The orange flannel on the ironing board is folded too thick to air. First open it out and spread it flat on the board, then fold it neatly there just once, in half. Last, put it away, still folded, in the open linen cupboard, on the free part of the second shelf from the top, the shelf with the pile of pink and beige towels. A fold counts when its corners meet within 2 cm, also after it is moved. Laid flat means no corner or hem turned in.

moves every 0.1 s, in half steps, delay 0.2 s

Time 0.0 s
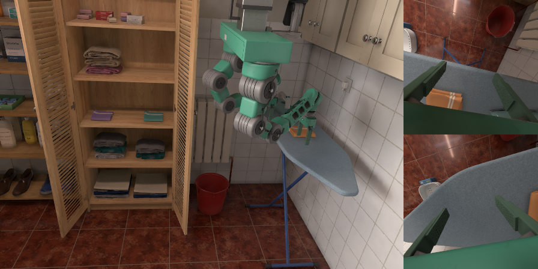C526 R659683627500600500490500600104e591643566 L624683704500600500491500600104e547645656

hold
R500494500 L500494500
R500480500e500482500 L500480500e500482500
R500464500e500466500 L500464500e500466500
R500452500e500456500 L502452501e502456501
R500452500e500454500 L500452500e502454501
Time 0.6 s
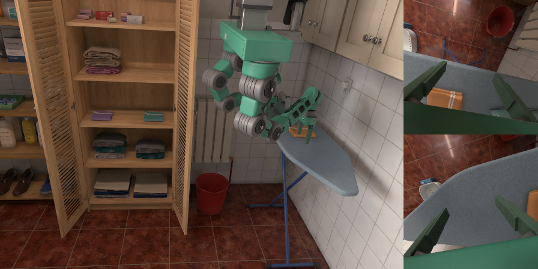C526 R659678628500600500490500600104e591640566 L624678704500600500491500600104e547641656

R500454500e500454500 L500454500e500454500
R500458500e500456500 L500456500e500456500
R500468500e498460499 L500466500e498460499
R500482500e498476499 L500482500e498476499
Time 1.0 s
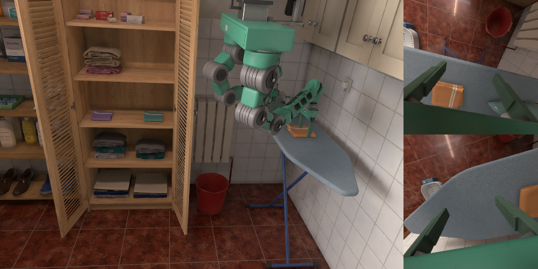C526 R659667628500600500490500600104e591630566 L624667704500600500491500600104e547631656

hold
hold
hold
hold
